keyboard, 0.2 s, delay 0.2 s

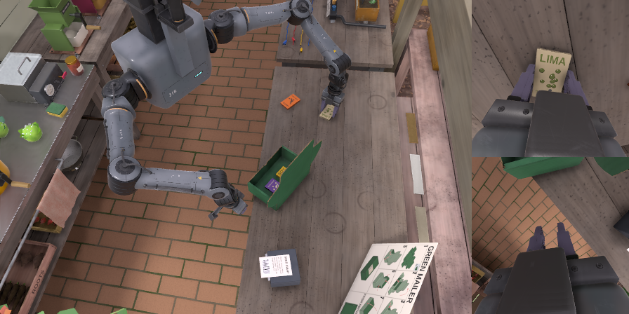R -101 1276 564, 17 97 19, 75 0 -66, 26. L 334 1391 1111, -10 99 -14, -80 0 60, 54. Base. Camera 1408, -8 85 53, 100 9 0

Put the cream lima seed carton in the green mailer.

L> r22 s1 x2
